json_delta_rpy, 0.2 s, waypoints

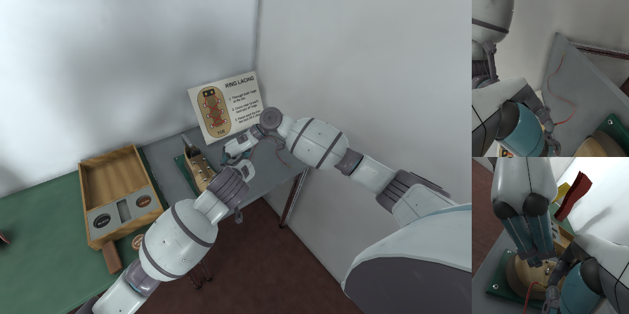R 624 -228 937, 13 20 -97, 7 98 21, 0, tips 25 48 133, 28 67 135, 9 56 78. L 561 -198 969, 69 20 -70, -28 96 1, 7, tips 22 -38 154, 23 -77 155, 8 -55 93. Base. Head -23 45. Camera 122 -32 1536, 64 -28 -71, -40 -92 0

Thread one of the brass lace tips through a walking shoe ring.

{"right": {"position": {"x": 10.5, "y": 23.5, "z": 6.1}, "rotation": {"roll": -0.5, "pitch": -0.9, "yaw": 11.8}, "thumb": {"thumb_x": 0.6, "thumb_y": 4.0, "thumb_z": -1.9}, "index": {"index_x": 0.5, "index_y": -3.7, "index_z": -2.4}, "middle": {"middle_x": 0.0, "middle_y": -0.6, "middle_z": 0.6}}, "left": {"position": {"x": 10.1, "y": -3.4, "z": -2.2}, "rotation": {"roll": -0.2, "pitch": 0.0, "yaw": -0.2}, "thumb": {"thumb_x": 0.1, "thumb_y": 0.0, "thumb_z": 0.0}, "index": {"index_x": 0.4, "index_y": -0.3, "index_z": 0.0}, "middle": {"middle_x": 0.0, "middle_y": 0.5, "middle_z": -0.3}}, "base": {"forward": 0.1, "left": 0.0, "turn_left": 0.0}, "head": {"pan": 0.1, "tilt": 0.1}}
